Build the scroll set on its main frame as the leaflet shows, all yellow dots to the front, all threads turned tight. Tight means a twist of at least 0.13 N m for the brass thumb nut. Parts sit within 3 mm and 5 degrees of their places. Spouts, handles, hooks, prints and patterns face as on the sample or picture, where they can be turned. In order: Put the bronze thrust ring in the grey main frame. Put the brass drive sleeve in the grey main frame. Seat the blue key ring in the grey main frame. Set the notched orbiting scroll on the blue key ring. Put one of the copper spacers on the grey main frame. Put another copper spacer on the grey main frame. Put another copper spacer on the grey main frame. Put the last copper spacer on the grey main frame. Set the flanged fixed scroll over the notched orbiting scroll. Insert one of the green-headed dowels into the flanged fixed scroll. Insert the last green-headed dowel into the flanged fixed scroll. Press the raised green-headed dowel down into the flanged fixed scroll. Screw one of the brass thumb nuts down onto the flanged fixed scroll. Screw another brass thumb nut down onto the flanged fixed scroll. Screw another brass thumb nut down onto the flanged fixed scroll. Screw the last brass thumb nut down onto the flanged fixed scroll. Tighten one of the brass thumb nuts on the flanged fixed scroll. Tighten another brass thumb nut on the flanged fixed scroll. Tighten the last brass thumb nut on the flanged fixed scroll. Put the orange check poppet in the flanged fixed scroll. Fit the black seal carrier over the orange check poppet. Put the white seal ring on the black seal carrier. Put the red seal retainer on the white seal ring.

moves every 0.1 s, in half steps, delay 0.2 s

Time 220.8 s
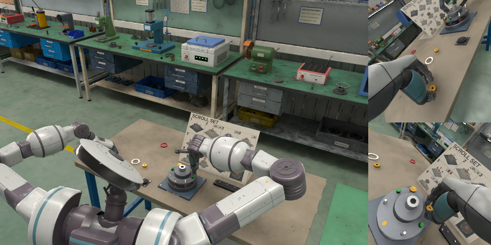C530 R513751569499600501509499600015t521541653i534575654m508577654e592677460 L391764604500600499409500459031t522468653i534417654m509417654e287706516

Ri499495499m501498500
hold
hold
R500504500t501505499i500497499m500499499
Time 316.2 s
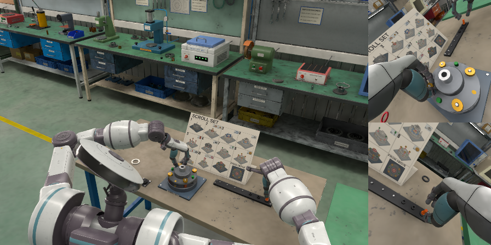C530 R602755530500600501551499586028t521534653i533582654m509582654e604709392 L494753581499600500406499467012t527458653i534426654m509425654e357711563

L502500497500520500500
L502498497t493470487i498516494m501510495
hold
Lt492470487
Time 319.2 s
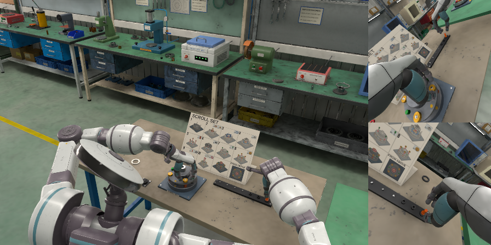C530 R602755530500600501551499586028t521534653i533582654m509582654e604709392 L502750550499600500407499464029t522467653i534418654m509418654e364703564

hold
L500500500
hold
Lt500499500
Lt500496500i500504500m500504500
L497502501498500499500t500495500
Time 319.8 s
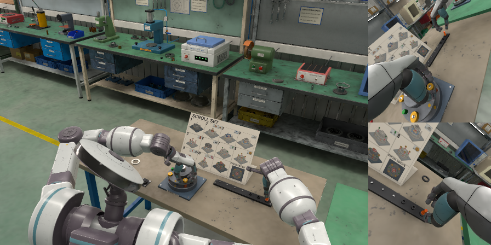C530 R602755530500600501551499586028t521534653i533582654m509582654e604709392 L502753550499600500407499464029t522467653i534418654m509418654e364705565

Li500504500m500504500
Lt500496500i500504500m500505500
Lt500496500i500504500
Lt500496500i500504500m501500500
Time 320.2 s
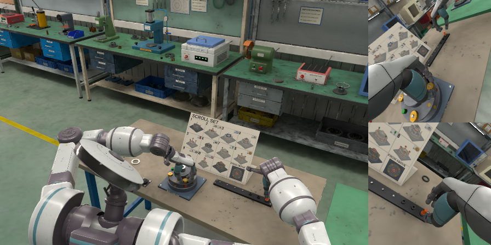C530 R602755530500600501551499586028t521534653i533582654m509582654e604709392 L501753550500600499407500464018t522461653i534423655m509423655e364706564

Lt500497499i499501500m500502499
L500500500500502500500t501484495i499507498m500508497
L500500500500512500500t503472489i498513495m499514494e498498499
L500500500500528500500t504467487i498516494m499516493
L500500500500548500500t503467487i497516494m499517493
L501500498500564500500m499516493
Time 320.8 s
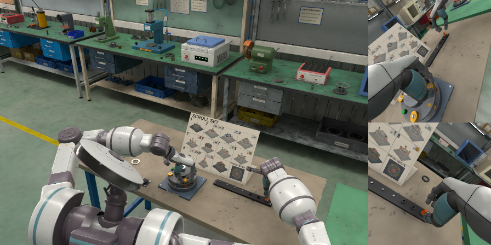C530 R602755530500600501551499586028t521534653i533582654m509582654e604709392 L501753550500600500405500469013t523458653i534425654m509425654e363706564

L501500498500574500500i497517494
L501500498497576501500e526530504
L499500497497574501500
L500500496500568500500t497468486m499513493
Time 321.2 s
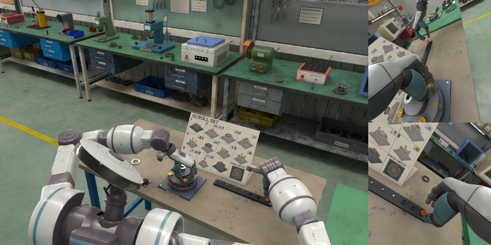C530 R602755530500600501551499586028t521534653i533582654m509582654e604709392 L501753550500600500401500513013t526458653i534424655m509426654e364712565

L500500496500546500500
hold
L501500498499506502500t495469487i497514495m501514494
hold
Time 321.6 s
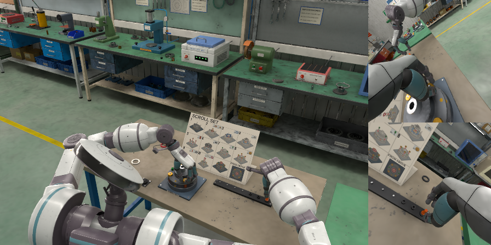C530 R602755530500600501551499586028t521534653i533582654m509582654e604709392 L501753550500600499413500549010t528457653i535427654m507427653e369716565

Lt494469487
Lt495481493i498509497m500509496
L500498496t499496499i499502499m499502499
L500498496502498501500t500501500i500499500m499500500
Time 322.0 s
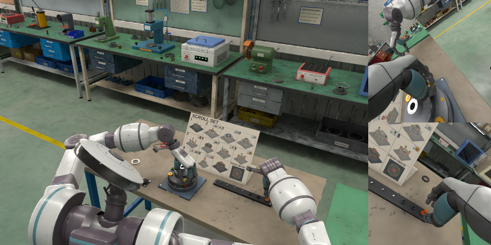C530 R602755530500600501551499586028t521534653i533582654m509582654e604709392 L501753550500600499414500550011t528457653i535426654m509426654e370717565

L501498498502494501500m500499500
L500498500500486500500i500499500e487486499
L498500499500474500500t499499500i500499500m500499500
L498500499500460500500t499502499i500495500m500496499
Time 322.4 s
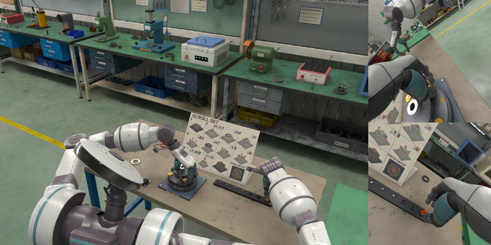C530 R602755530500600501551499586028t521534653i533582654m509582654e604709392 L502753550500600499411500546015t528461653i535425654m508425654e369715565

L500500500500440500500t497505499i499493500m500493499
L500498500500426500500t494506499i499495500m501493500
L499498497502422501500t495503500m501497501e483474497
L499500497503422499500e500520500
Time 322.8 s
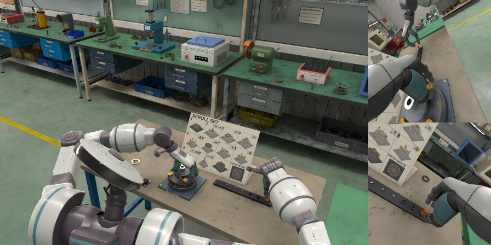C530 R602755530500600501551499586028t521534653i533582654m509582654e604709392 L501753550499600499400499510026t525465653i534419654m508418653e363710565

L500500500501430498500e515558502
L501502503501456498500
Lt499500500
hold
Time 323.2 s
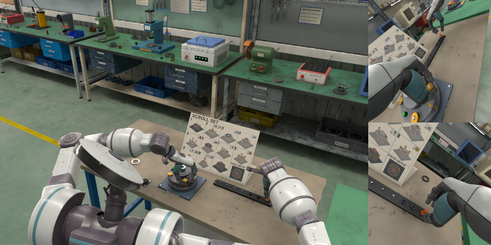C530 R602755530500600501551499586028t521534653i533582654m509582654e604709392 L501752550500600499406499465027t522466653i534419654m509418654e365716565

hold
hold
Lt500501500
L500502500t500497500i500503500m500504500
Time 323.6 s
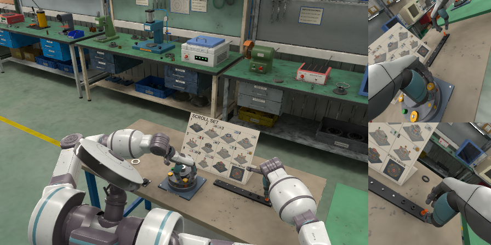C530 R602755530500600501551499586028t521534653i533582654m509582654e604709392 L501752550500600499407500464027t522466653i534419654m509418654e365715565

Li500504500
Lm500505500
Lt500497500i500504500m500505500
Li500504500m500505500
Lt500497500i500499500m501500500
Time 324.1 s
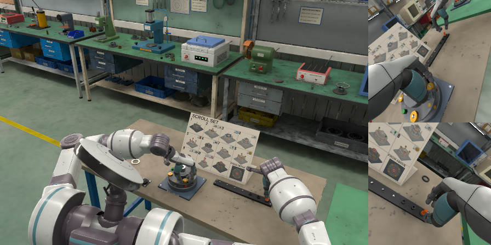C530 R602755530500600501551499586028t521534653i533582654m509582654e604709392 L501753550500600500407500464020t522463653i534422654m509423654e365716565

L500500500500504500500t500497501m500499500
L500500500500516500500t501490497i499506498m500506497
L500500500500530500500t502479493i498513497m499513495
L500502500500550500500t502481493i498512497m499512495
L500500500500566500500
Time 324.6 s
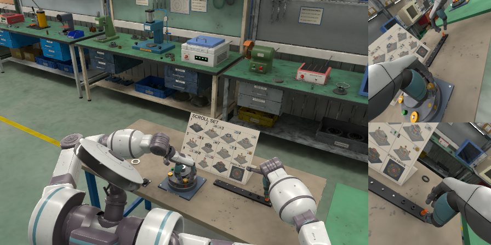C530 R602755530500600501551499586028t521534653i533582654m509582654e604709392 L501753550500600500404499471015t522459653i534424654m509424654e364716565

L500500500499574502500t500480493i498511496m500511495
L501500498499576502500t498479492i498512495
L500500496497572501500t496476490i498515494m500511495
L499500494498564499500t494473489i497517494m500511495
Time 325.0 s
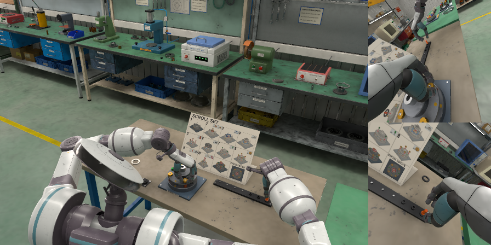C530 R602755530500600501551499586028t521534653i533582654m509582654e604709392 L501753550499600500400499509012t527458652i534424655m508428653e365720565

L500498493500542500500t492471488i497518494
L498498492m500510495
Lt490472488i498519493
hold
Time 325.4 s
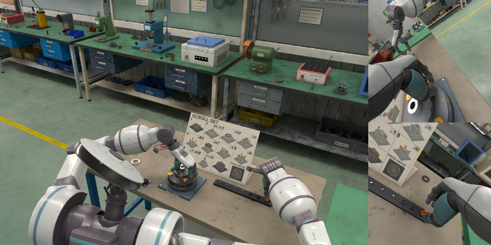C530 R602755530500600501551499586028t521534653i533582654m509582654e604709392 L502753551500600500412500548011t531458652i533423655m508430653e371725565

Lt488472488m500509495
R499502497t500502500i500498500m501498500 L499498494t494486495i498509497m500505498
R499506497t500504500i500496500m501496500 L499498497t501500500i499499500m501500500
R498514499 L500498500t500501500m500499500
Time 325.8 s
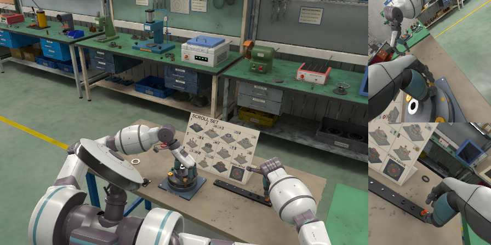C530 R602755530500600501551499586028t521534653i533582654m509582654e604709392 L502753551500600500413500549010t531457652i535424654m508430653e372725565

R498520499t500503500i500496500m500496500 L500498500500500500500i499499500
R498522499t500503500 Lt498501500m500499500
R498518499t501506499i500497499m499497499 Li499499500m500499500
R498512499t500499500i500499500m500499500 Lt498505500i500495500m500495500
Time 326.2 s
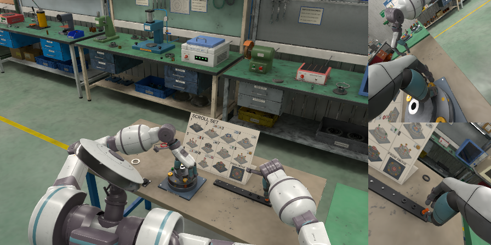C530 R602758530500600501551499586019t521538653i533577654m509578654e604709392 L502753551500600500413500549015t532460652i534421655m508428653e372725565

Rt500499500 L500502500t493506501m501490500
Rt501509498i499496499m500496499 L500498500t491507501i500497500m502489501e499490502
Rt500499501i500500501m500500501 L500488500t493503501i500501500m501494501
Rt500501500i500499500m500499500 L497470501t495501500m500499501
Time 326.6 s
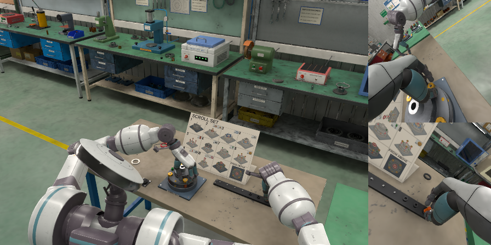C530 R602760530500600501551499586017t521539653i533576654m509576654e604710392 L502753551500600500413500550023t530464653i534418655m508423653e372725565

Rt499495502i501503501m500502501 L493454503t494500500m500501500
L480448509500496500500t494500500
L460458515500490500500
L432478524500486500500t500499500e431486490
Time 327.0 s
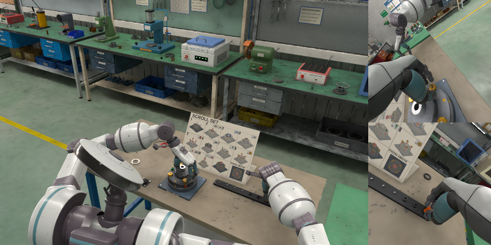C530 R602760530500600501551499586015t521540653i534575654m509575654e604710392 L501746551500600500413500549028t522466653i534418655m509418655e371720565

L410494532500482500500t502500500e403494483
L398506536500478500500t502500500e391502475
L395512537500478500500e388508469
L396514535500478500500e391506464
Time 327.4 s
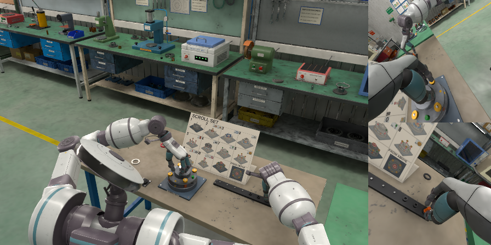C530 R602760530500600501551499586017t521539654i534576655m509576654e604710392 L487742556500600500408500540028t521466653i534418655m509418654e353719562

L396512535500478500500e388504457
L399514539499478502500e396504455
L404514546499478502500e406504454
L416520556498478499500e423506457
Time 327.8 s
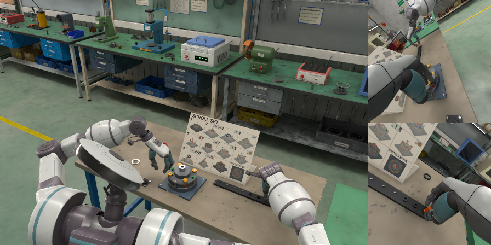C530 R602760530500600501551499586017t521539654i534576655m509576654e604710392 L465745563501600500403500524028t521466653i534418655m509418654e331720553

L430524572500478500500e444508466
L442530584500478500500e462508474
L451532592499480502500e475510483
L454534594500480500500e482510487
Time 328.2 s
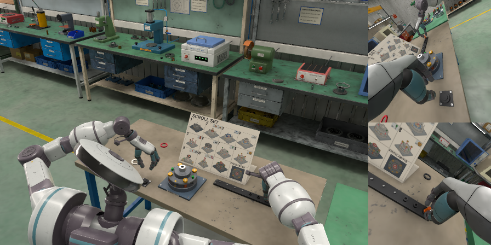C530 R601760530500600501551499586017t521539654i534576655m509576654e604710392 L450748573501600500401501511028t521466653i534418655m509418654e320721547

L455532597502478501500e486508489
L453532596502478501500e486504492
L453532596502478501500
L458532587501480498500
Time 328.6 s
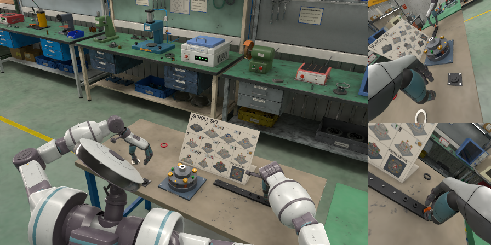C530 R602760530500600501551499586017t521539654i534576655m509576654e604710392 L439756594501600499400501494028t521466653i534418655m509418654e315723543

L466532575501482498500
L475530553502488501500
L486522531502494501500
L495514511
